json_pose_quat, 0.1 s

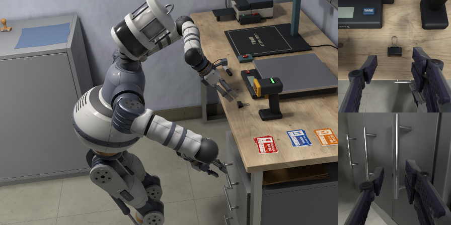R 373 -46 68, 63 16 -76, 77 0 64, 34. L 445 50 406, 62 0 -79, 0 -100 0, 56. Camera 132 -1456 1359, 3 83 -56, 99 -9 -9
{"right": {"position": [0.373, -0.046, 0.068], "rotation": [0.187, 0.643, 0.682, 0.294], "gripper": 0.034}, "left": {"position": [0.445, 0.050, 0.406], "rotation": [0.000, 0.945, -0.001, 0.326], "gripper": 0.056}}

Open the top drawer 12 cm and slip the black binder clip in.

{"right": {"position": [0.383, -0.043, 0.057]}, "left": {"position": [0.454, 0.050, 0.395]}}
